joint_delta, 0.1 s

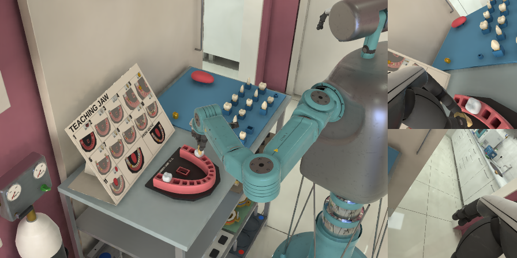R joints 68 74 -28 136 73 -104 61, 400 -330 272, 0 0 -100, 98 -20 0, 96, tips 15 -12 123, 21 106 124, 4 106 125. L joints 110 109 -107 130 85 -52 -2, 358 403 128, 1 0 -100, -92 39 -1, 1, tips 15 -34 125, 16 -56 126, 6 -44 66. Torso joints 304. Base. Camera -495 1203 1133, 58 -52 -63, -67 -75 1

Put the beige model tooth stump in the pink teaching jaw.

R500500500500499499500500t500500500 L494557524424654453236499t501492498i501508497m500500500
